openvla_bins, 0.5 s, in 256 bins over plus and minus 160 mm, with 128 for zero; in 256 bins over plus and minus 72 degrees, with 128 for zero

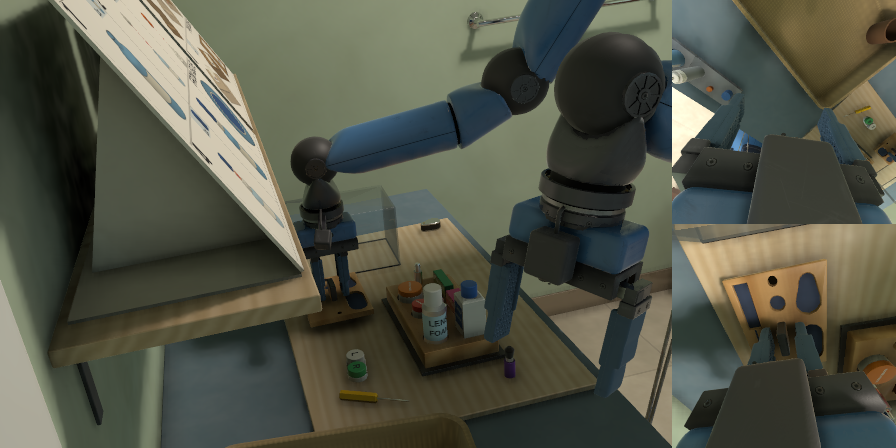R -6 107 1141, 12 91 40, 97 -19 14, 29. L 182 107 583, -8 93 35, -69 -30 65, 94. Base. Camera 1412, -12 -90 -41

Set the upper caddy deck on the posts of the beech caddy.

128 128 128 128 128 128 0 128 128 128 128 128 128 255 128 128 128
